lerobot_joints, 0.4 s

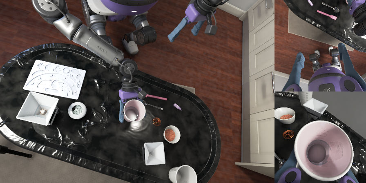R joints 57 38 -81 78 10 -49 -99, 690 -287 615, 81 -14 -58, -17 -99 0, 86. L joints 97 0 -85 68 95 -97 69, 512 -46 853, 0 0 -100, 0 -100 0, 100. Torso joints 41. Camera 763 -483 1270, -23 36 -90, 42 87 24
{"right_j1.pos": 57.1, "right_j2.pos": 38.0, "right_j3.pos": -80.7, "right_j4.pos": 78.3, "right_j5.pos": 9.7, "right_j6.pos": -49.2, "right_j7.pos": -99.2, "right_grip.pos": 86, "left_j1.pos": 97.4, "left_j2.pos": 0.4, "left_j3.pos": -85.5, "left_j4.pos": 68.4, "left_j5.pos": 95.2, "left_j6.pos": -97.0, "left_j7.pos": 68.6, "left_grip.pos": 100, "t1.pos": 40.5}

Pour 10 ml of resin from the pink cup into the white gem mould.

{"right_j1.pos": 55.6, "right_j2.pos": 35.9, "right_j3.pos": -80.9, "right_j4.pos": 74.7, "right_j5.pos": 7.3, "right_j6.pos": -47.2, "right_j7.pos": -97.6, "right_grip.pos": 85, "left_j1.pos": 97.4, "left_j2.pos": 0.4, "left_j3.pos": -85.4, "left_j4.pos": 68.4, "left_j5.pos": 95.2, "left_j6.pos": -97.0, "left_j7.pos": 68.6, "left_grip.pos": 100, "t1.pos": 40.6}
